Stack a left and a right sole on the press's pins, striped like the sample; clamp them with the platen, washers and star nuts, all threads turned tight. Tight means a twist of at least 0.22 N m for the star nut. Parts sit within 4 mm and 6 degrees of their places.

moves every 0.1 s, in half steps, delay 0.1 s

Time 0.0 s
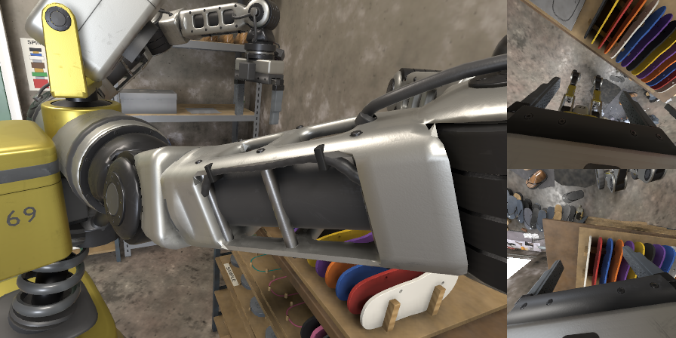C520 R552563347500600500432500573110e532509277 L502534425500600500568500427110e436490451

hold
R500494500 L500494500
R500482500e500482500 L500482500e500482500
R500470500e500468500 L500470500e500468500
R500468500e500466500 L500468500e499466502
R500482500e500480500 L500480500e499478502
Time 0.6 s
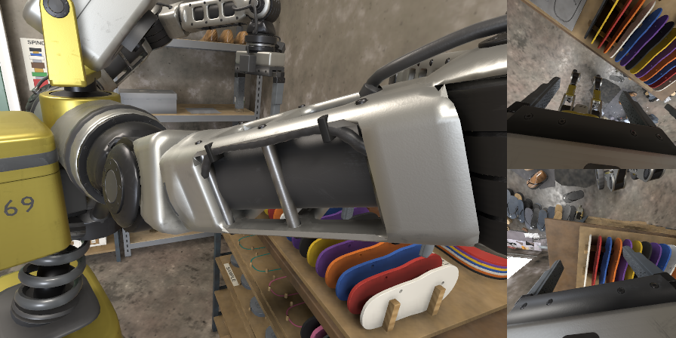C520 R552558347500600500432500573110e532505277 L502529425500600500568500427110e436487451

R500494500 L500494500
hold
hold
hold
hold
B500500496
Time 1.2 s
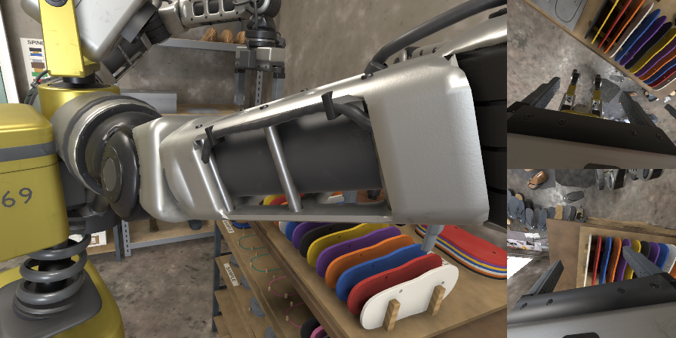C520 R552557347500600500432500573110e532502277 L502528425500600500568500427110e436484451

B501500489
B502500481
B503500474
B504500467
L501500498 B505500459
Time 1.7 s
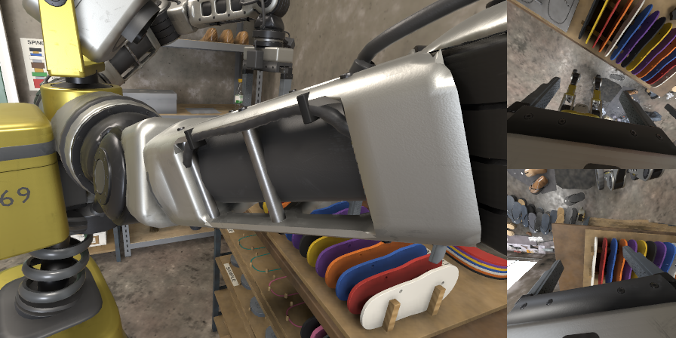C520 R552557339500600500437500577110e528502273 L508528421500600500563500423110e442484451

R499500497 B505500452
B506500446
B506499441
B507499436
L501500498 B508499431
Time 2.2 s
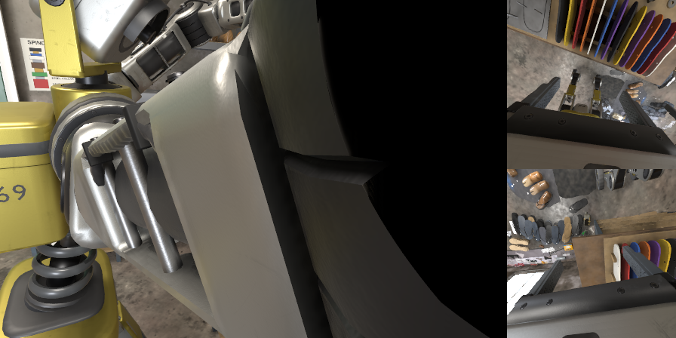C520 R549557315500600500455500589110e510503254 L523528404500600500545500411110e467484448

B508500426
B508500422
B509500420
B509499418
R501500498 B509499417
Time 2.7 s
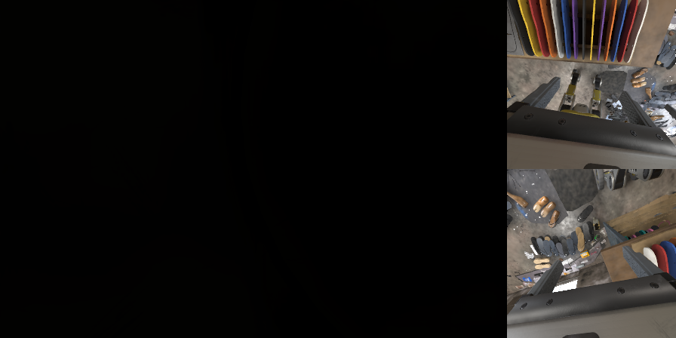C520 R536557285500600500483500599110e481503238 L538528378500600500517500401110e497484436

B509499416
B509499416
B509499417
B509500418
B509500420
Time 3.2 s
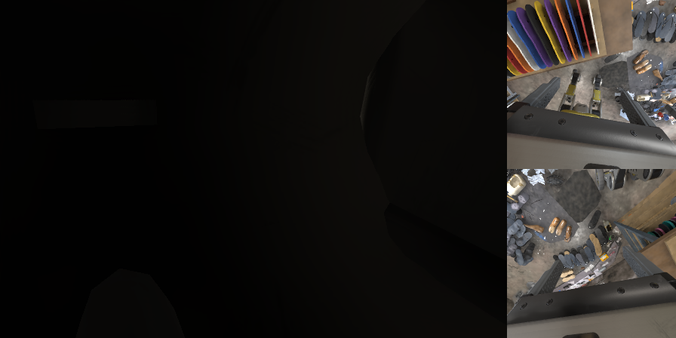C520 R514557258500600500514500599110e447503231 L544528346500600500486500401110e523484414

B508499423
B508499427
B507499432
B507500437
R501500503 B506500442
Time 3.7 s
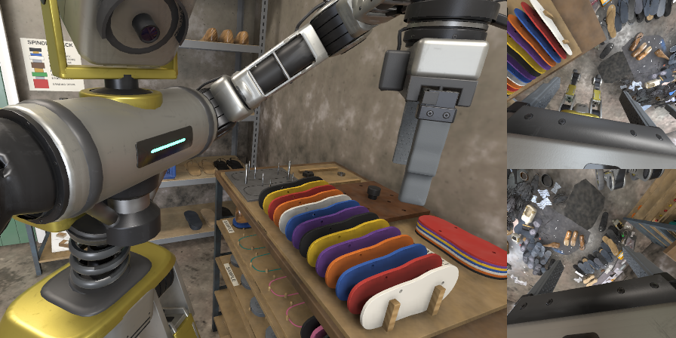C520 R489557242500600500540500592110e417503234 L542528319500600500460500408110e540484390

B506500447
B505500454
B504500461
L502500501 B503500468
B503500475
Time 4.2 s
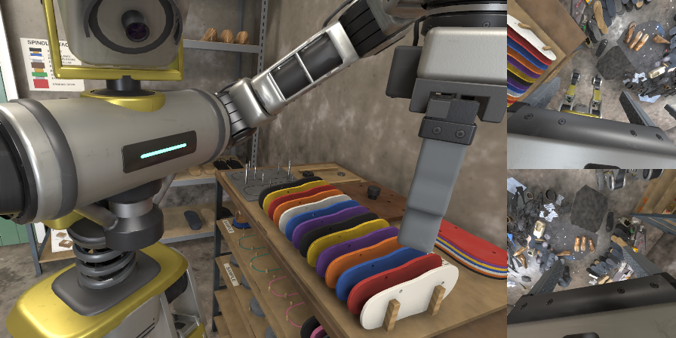C520 R472557236500600500555500584110e400503239 L536528303500600500445500416110e546484373

R503500499 L502500501 B502500482
L501500503 B501500490
B499500496
B493500497
B484500493
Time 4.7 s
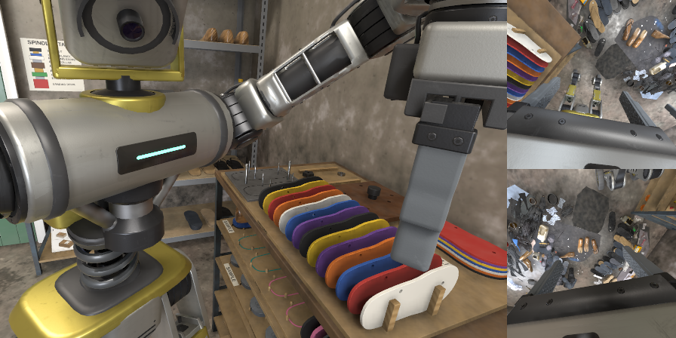C520 R468557235500600500558500582110e396502242 L534528300500600500442500418110e547484370

B474500489
B465500484
B457501481
B450501477
B444501475
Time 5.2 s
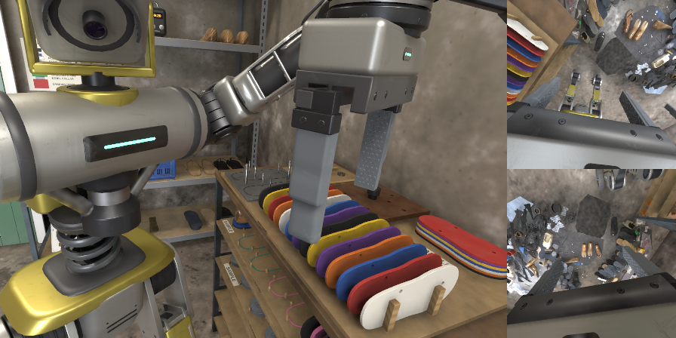C520 R444557246500600500563500578110e373502257 L515528307500600500437500422110e531484376

B439501472
R497500501 L498500499 B434502471
B432502469
B430502468
B430502468
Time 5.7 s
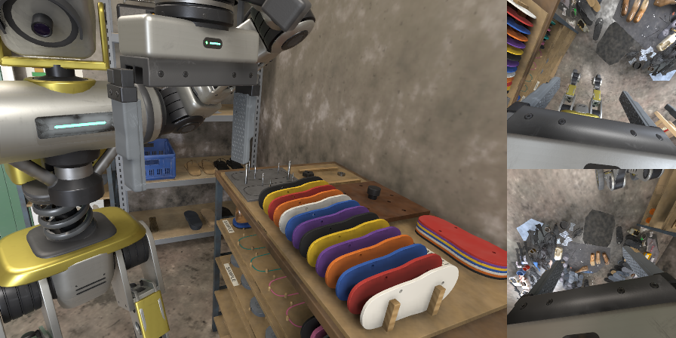C520 R404557270500600500571500570110e334503288 L481528322500600500429500430110e505484389

B431502469
B434502470
B437502472
B442502474
B447501476
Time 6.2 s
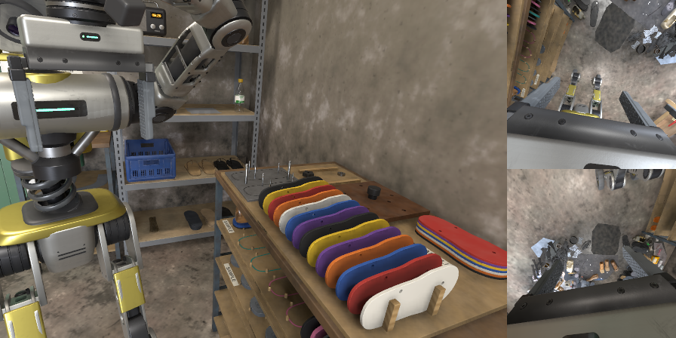C520 R367557298500600500578500562110e300503323 L449528341500600500422500438110e481484404

B454501479
B462501482
R503500499 L503500499 B470500486
B479500490
B488500495
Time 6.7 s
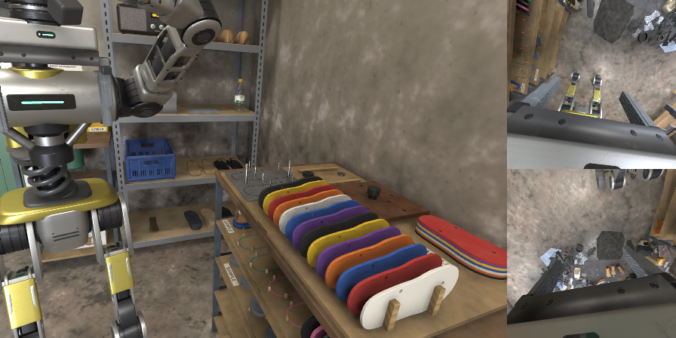C520 R348557314500600500582500557110e283503344 L433527353500600500418500443110e469484414

hold
hold
hold
R500500500
hold
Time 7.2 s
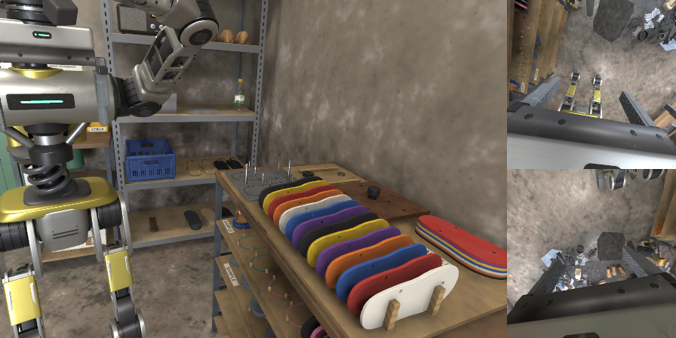C520 R348557315500600500582500557110e282502345 L433528353500600500418500443110e468484414

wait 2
B500500501
B500500507
B500500517
B500500527
R502500501 L502500501 B500500537
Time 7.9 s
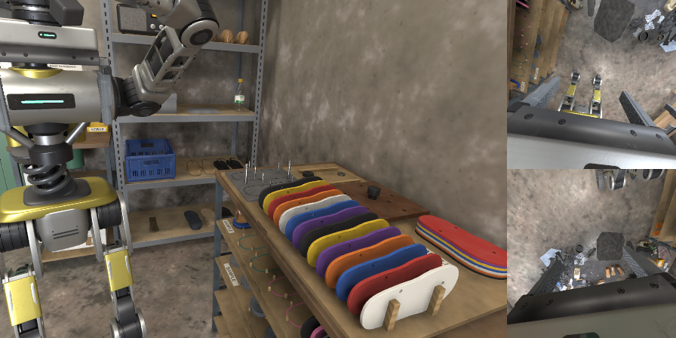C520 R351557314500600500581500559110e285502343 L434528354500600500419500441110e469484417

B500500546
R503500499 L502500501 B500500554
B500500561
B500500567
B500500573
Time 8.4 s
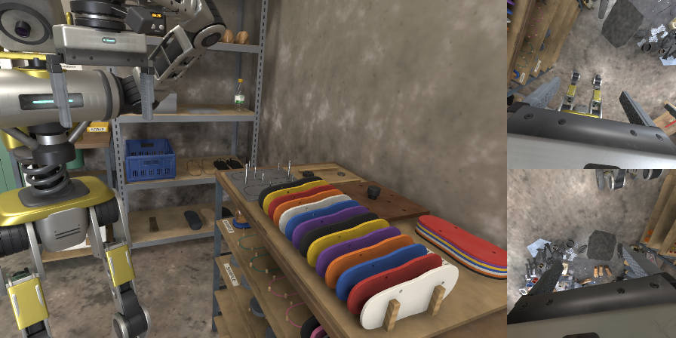C520 R373557312500600500569500572110e303502329 L448528367500600500431500428110e470484434

B500500577
R502500501 L501500503 B500500579
B500500581
B499500581
B499500580
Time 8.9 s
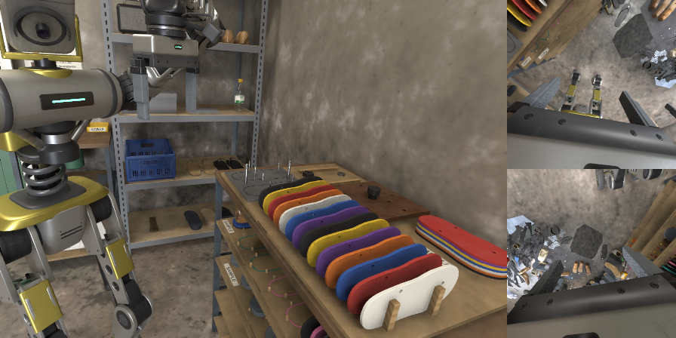C520 R411557319500600500543500590110e343502311 L465528394500600500457500410110e464484468

B500500578
B500500575
R500500500 L501500498 B500500570
B500500564
B500500557
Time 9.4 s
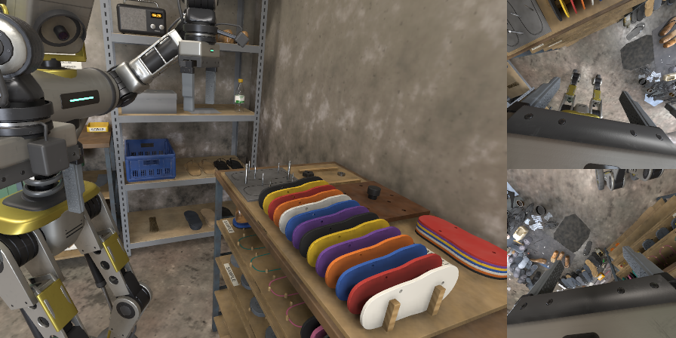C520 R441557334500600500516500599110e377502308 L472527422500600500484500401110e451484492

B500500549
R498500499 B500500540
B500500531
R499500497 L499500497 B500500521
B500500511
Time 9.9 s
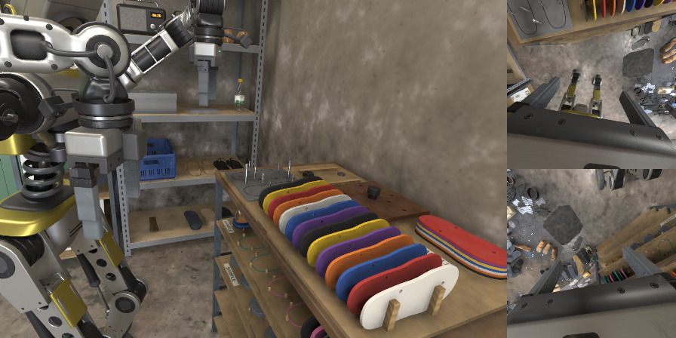C520 R455557346500600500501500600110e393502309 L473527437500600500499500400110e443484501

R499500497 B500500508
B500500517
R499500502 B501500534
B501500550
R503500504 B501500561
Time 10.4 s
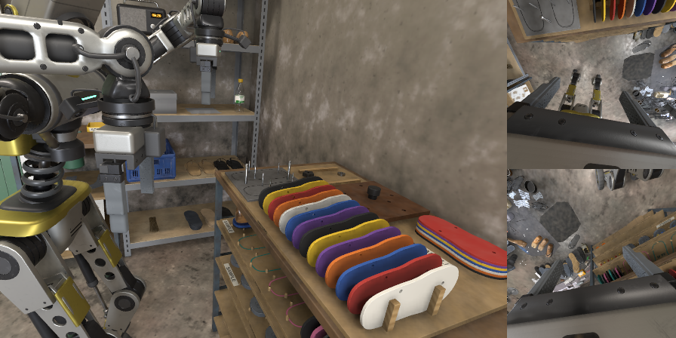C520 R463557353500600500492500600110e406502312 L473527445500600500508500400110e436484508

L499500502 B501500565
L499500502 B501500563
B501500554
B501500541
B500500524
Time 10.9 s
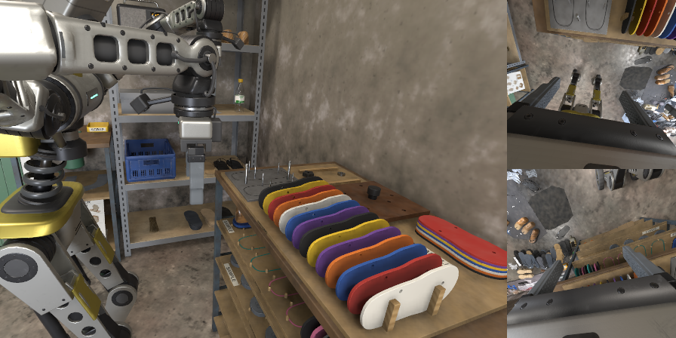C520 R478557374500600500472500596110e429502321 L469528466500600500528500404110e421484519

R499500497
L500500496
R499500497
hold
hold
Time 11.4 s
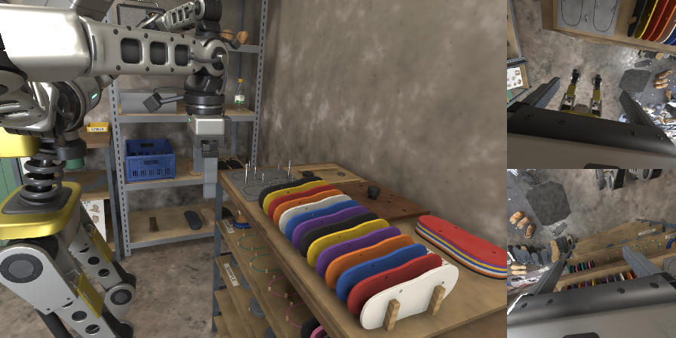C520 R480557378500600500468500595110e433502323 L467528469500600500532500405110e418484521

hold
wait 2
R504500497501498498500
R508502493500496496500
R516506486497494492500e494504495
R520506481496492489500e490504493
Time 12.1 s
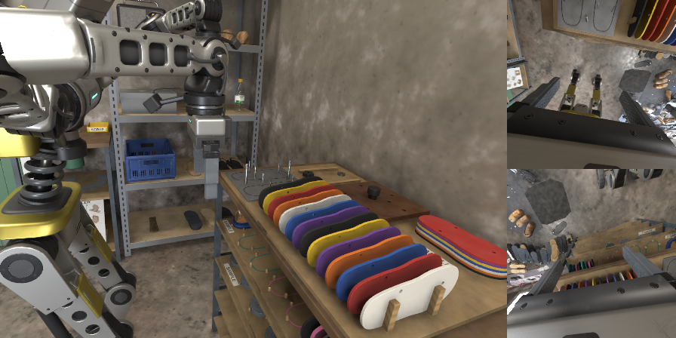C520 R481557377501600500467500594110e433503322 L467528469500600500532500405110e418484521

R528506476496490485500e487506491
R532510471495486482500e486512488
R536512467494482479500e486516488
R542510465491478478500e485520486
R545510462487476476500e486524487
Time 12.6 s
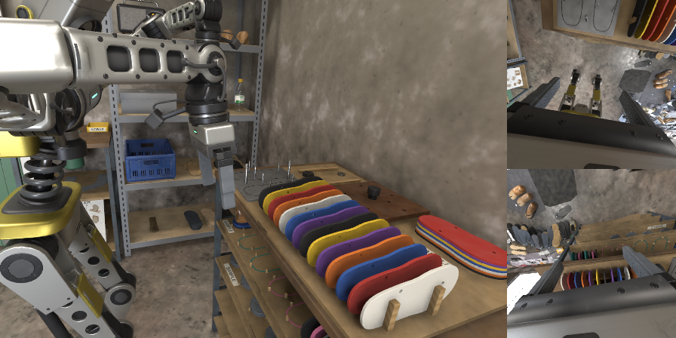C520 R490559369518598497455511589110e429507319 L467528469500600500532500405110e418484521

R548510461485472475500e486526487
R552510463483468472500e485530486
R552510466478464472500e488532488
R554510471476460472500e492534489
R555506478471458473500e495534491
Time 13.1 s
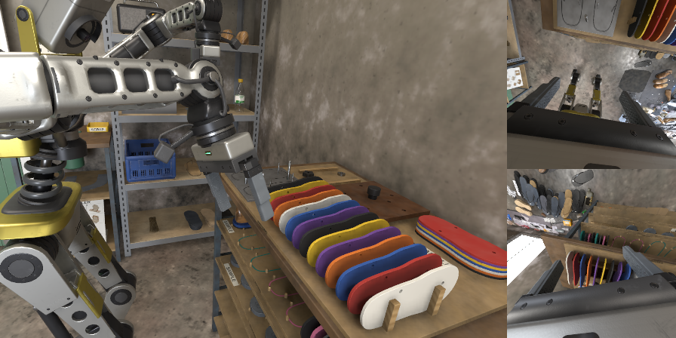C520 R503562359543590491437537568110e426515316 L467528469500600500532500405110e418484521

R555502487468456471500e499538493
R555500498463452471500e504538495
R556494509459450471500e510534498
R553490519455448469500e513530500
R552486530452448470500e517530502
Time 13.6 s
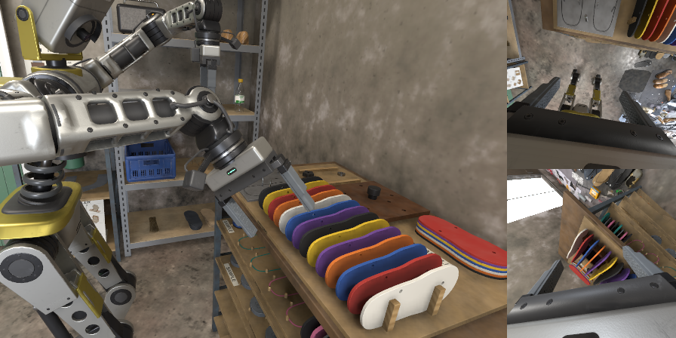C520 R519562358570571489431570519110e428525315 L467528469500600500532500405110e418484521

R549478542449448468500e522528506
R542474552446450469500e522526509
R537468561444450468500e525522508
R533466565443452466500e525512512 Le499496502
R526464570443454466500e526508511
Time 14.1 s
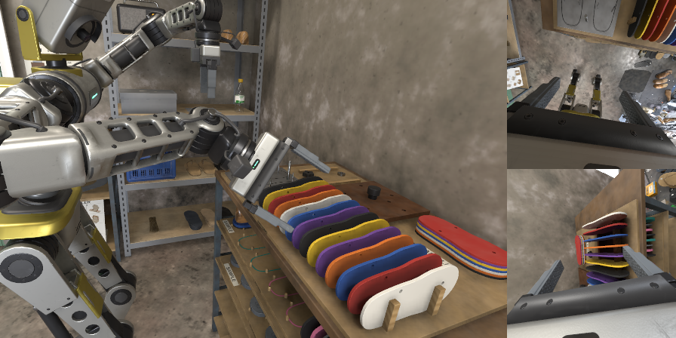C520 R530555372590545500460579453110e434531318 L467527469500600500532500405110e418484521

R519456579439454461500e527504513 Le498500499
R510462579442458465500e528502511
R505464572447464467500e523498511
R499468566451468469500e521494512 Le498498499
R494470562453472468500e520494510
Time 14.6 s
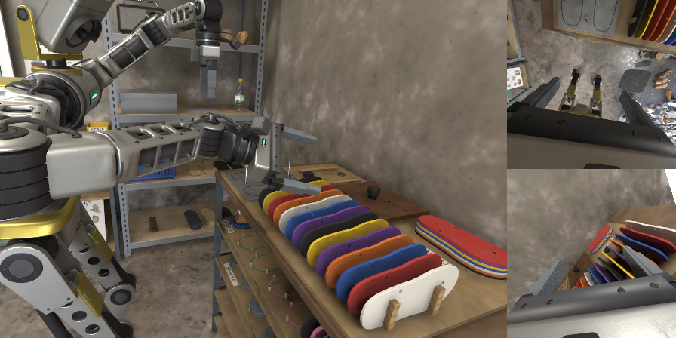C520 R534545391596519519508548412110e441531321 L467527469500600500532500405110e418483521

R492474556459474471500e516494508
R491478549463478475500e516492508
R491482540469484478500e513492506
R493486532476486481500e510492507 Le498500499
R494490526482490487500e506492505 Le502506501
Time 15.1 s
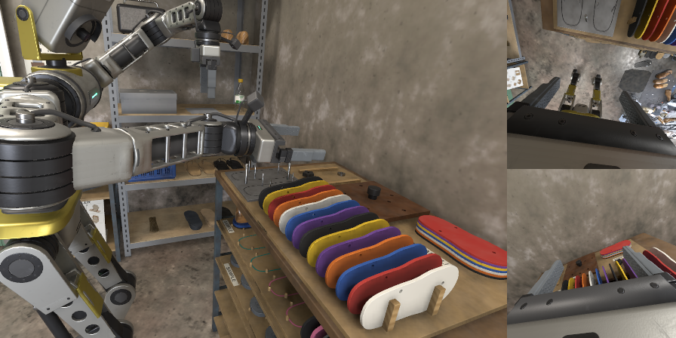C520 R532539405594505535534509406110e444529324 L467528469500600500532500405110e417483520

R495494515488494492500
R496498507494496495500
hold
hold
hold
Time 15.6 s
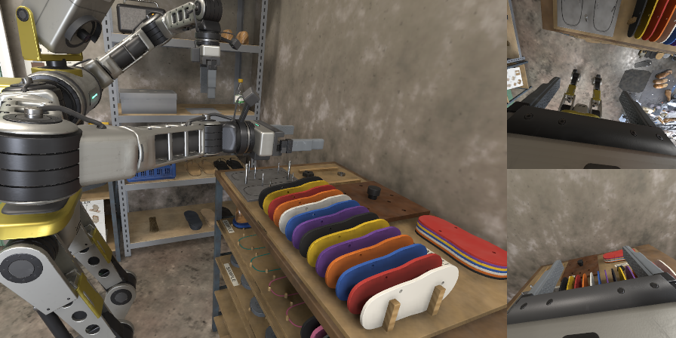C520 R531538408592502539539500408110e445529324 L467528469500600500532500405110e418484521

R494512508500500500495 L509508509501500498500
R485526517500500500483 L521518517502498496500
R474550530 L539532530503498495500
R466568541500500500486 L550542543503498490500
R461580548 L560548550503496488500
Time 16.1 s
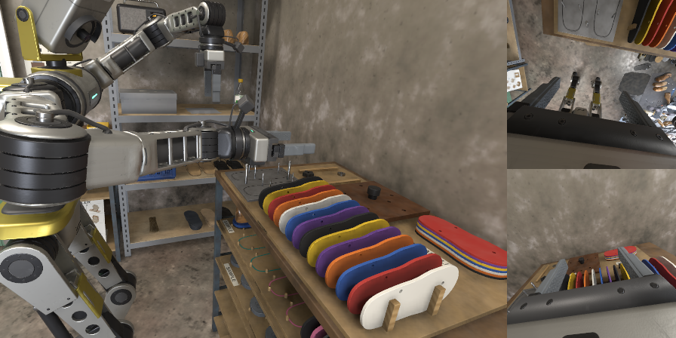C520 R527546412592502539539500408080e449531327 L473533474503600501533500406110e419488523

R455582551500500500486 L563550553503496488500
R455584551e545530544 L564552551506496487500
R457584552500500500486 L562552550506496487500
R457584552 L560548550503496488500
R456586550499500502486 L557546548503496488500
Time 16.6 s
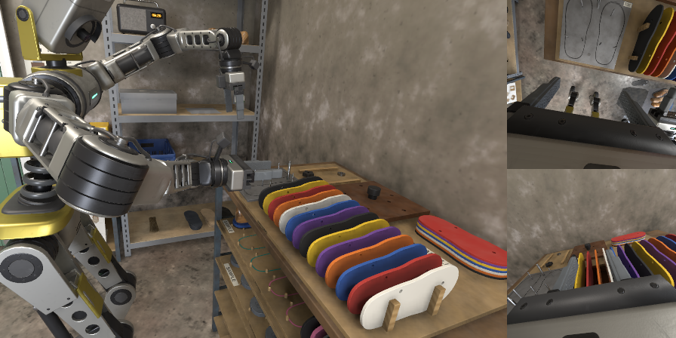C520 R515568426592502539539500408051e460542339 L490546488514599506537500407110e423496526

R456584550 L542534536504498491500e509516500
R456582550500500500488 L527522522503498495500e504506497
R458580549 L513508509e501502498
R462574546500500500495
R470556534
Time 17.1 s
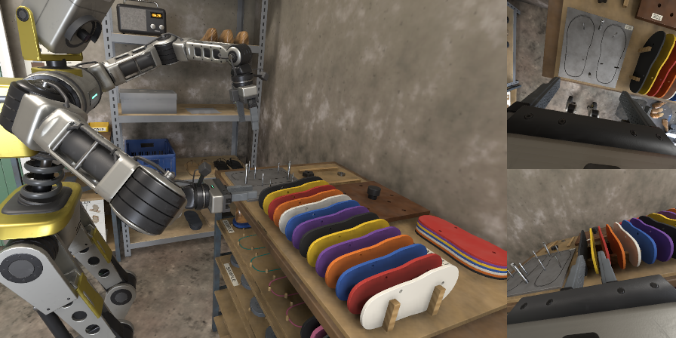C520 R503590439592502539539500408020e465558356 L498553495519598508539500408110e425499526

R480536522
R490518511
hold
hold
hold
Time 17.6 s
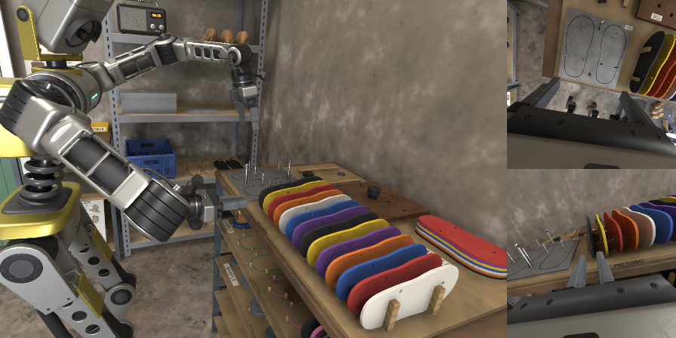C520 R499597443592502538538500408020e465563360 L498553495519598508538500408110e425499526

hold
R512500503e505494507
R524502510e508492511
R539504517e509494518
R550504520
R552502521
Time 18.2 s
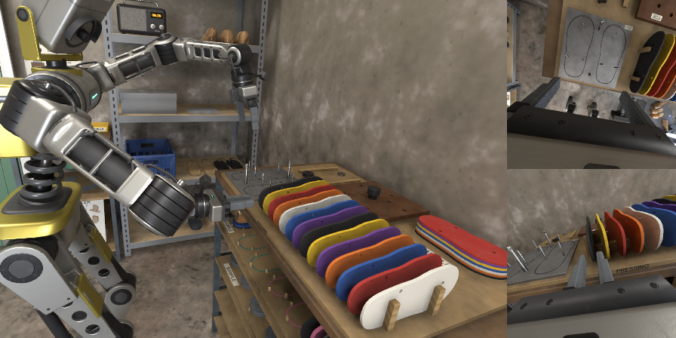C520 R507598447592502538538500408020e467561363 L498553495519598508538500408110e425498526

R548502521
R540502518
R533502514
R522500509
R515498505
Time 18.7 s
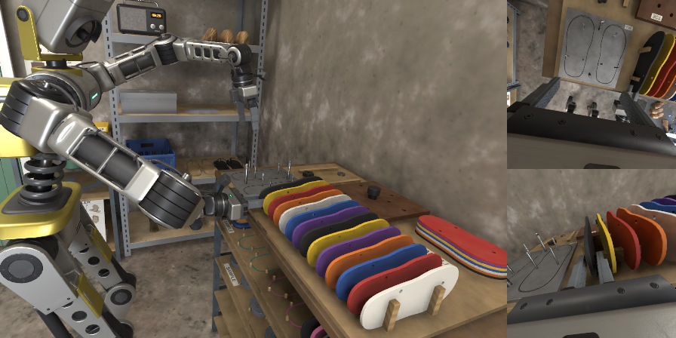C520 R517598451592502538538500408020e468561367 L498553495519598508538500408110e425498526

hold
hold
hold
R499502502
R499502502500502500480
hold
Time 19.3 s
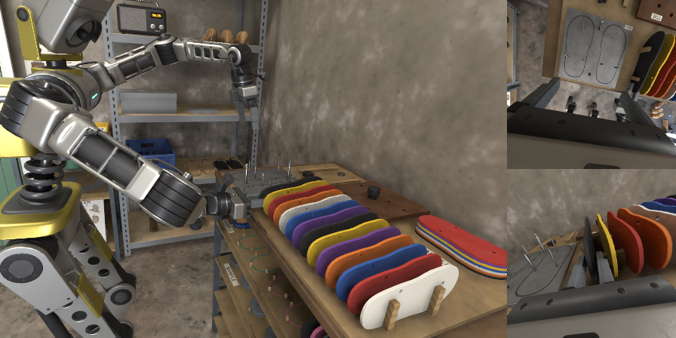C520 R518598451592502538538500408005e468561368 L498553495519598508538500408110e425498526

hold
hold
R500498500
R500490500
R500476500
R500452500e510472489
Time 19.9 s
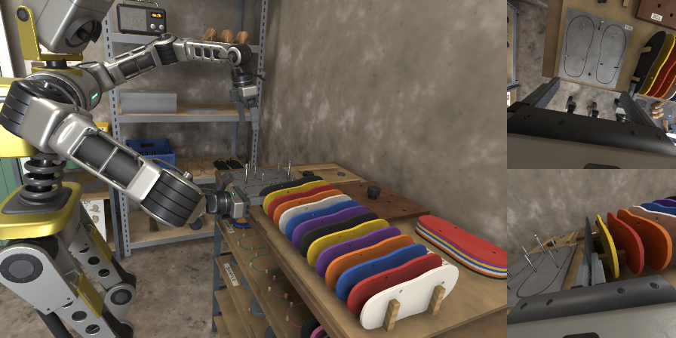C520 R518596451593503538538500407003e469560367 L498553495519598508538500408110e425498526

R499432502502498501500e512462486
R496422507507500504500
R493422514515500505500
R488436530524498510500
R484458541530498512500 L499500502
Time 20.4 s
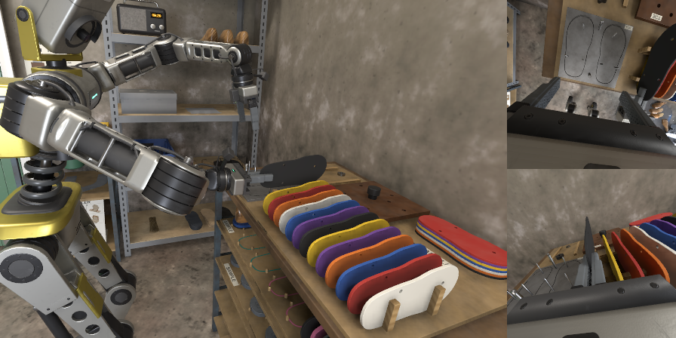C520 R517579454592503538538508408003e471553365 L498553495519598508538500408110e425498526

R482480551533498514500
R478494558533498514500
R476500562533498514500e501524552
R476502562533498514500
R475502561535498515500
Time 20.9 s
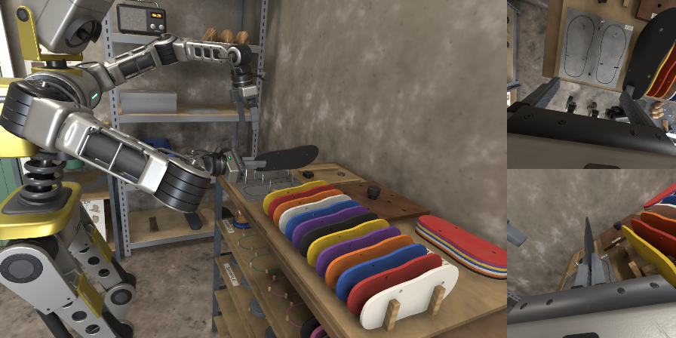C520 R511575470591503541536543417003e471558378 L498553495519598508538500408110e425499526

R475502561535498515500
R476502562532498516500
R476502562532498516500
R475502561533498514500
R475502561533498514500e482520556
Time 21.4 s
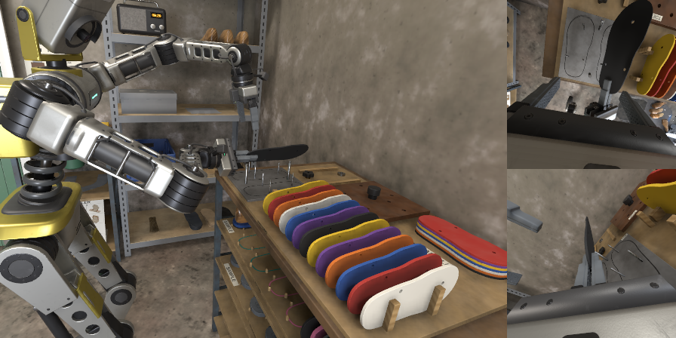C520 R504575487590503543528572436003e467566392 L498553495519598508538500408110e425499526

R476502562535498515500
R476502562535498515500
R475506559532498516500
R475508559532498516500
R476510557533498514500
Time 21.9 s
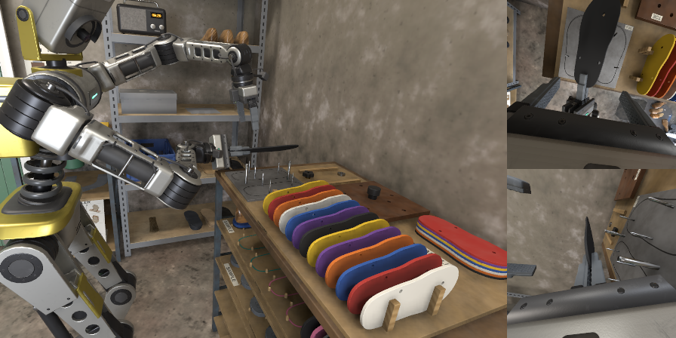C520 R498577503589502545517591463003e460572407 L498553495519598508538500408110e425498526

R477514551533498514500
R485524535533498514500
R492536521533498514500
R496544507529498514500e482516505
R500544500525498512500
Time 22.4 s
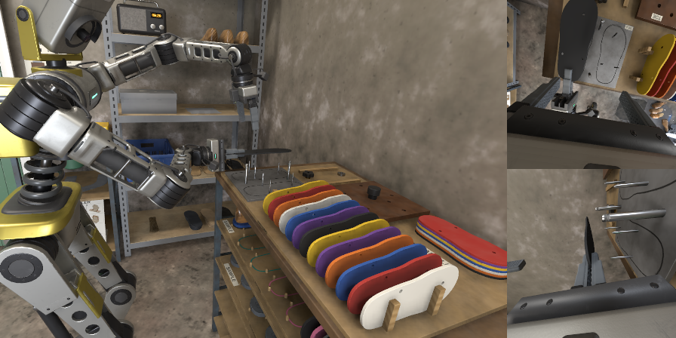C520 R494584512588500547504600492003e452577414 L498553495519598508538500408110e425498526

R501534498516498508500
R501522498507500504500
R500510500
hold
hold
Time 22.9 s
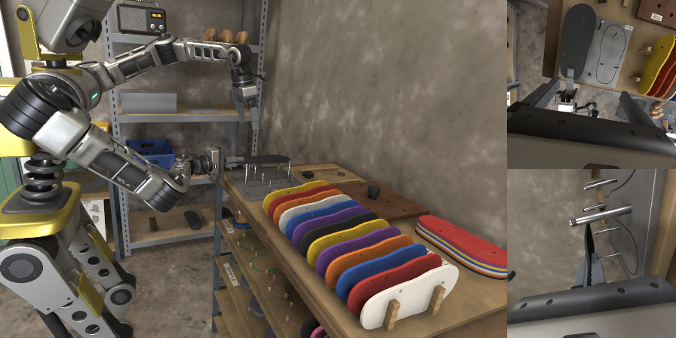C520 R495590511588499547501600500003e451579414 L498553495519598508538500408110e425498526

hold
R500502500502500501500
R500504500504498502500
R498510499505498503500
R499516497505500504500
R501522498502500505500
R500526500499500506500
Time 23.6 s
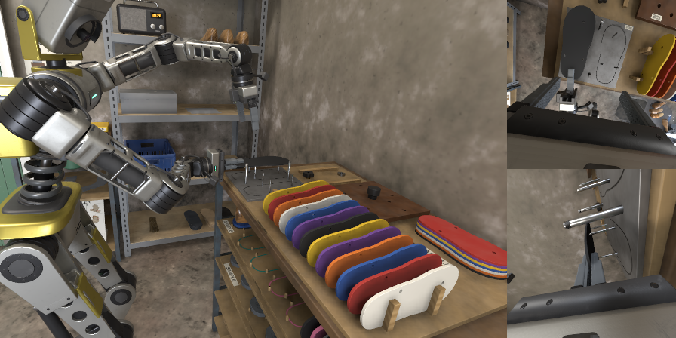C520 R494592511588500548498600503003e450580414 L498553495519598508538500408110e425498526

R500532500496500507500
R500532500497500505500
R500526500497500505500
R500518500
hold
